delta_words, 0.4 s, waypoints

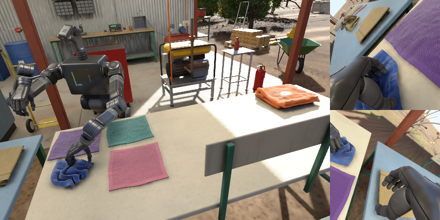R -755 472 928, 0 100 -4, -1 -4 -100, 44, tips 15 17 124, 21 76 125, 4 76 125, -13 77 122, -27 79 109. L -468 682 764, -2 100 0, 100 2 5, 62, tips 15 -8 125, 21 -85 125, 4 -85 125, -13 -86 122, -27 -88 109. Base. Camera 1516, -3 48 88, 100 6 0

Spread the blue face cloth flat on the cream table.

R down 2 tipaway 0 open 1t500500500i500500500m500501500r500501499l500500500 L left 1 down 19 away 1 cw 1 open 1t500500500i500500500m500500500r500500500l500500500 B500500500
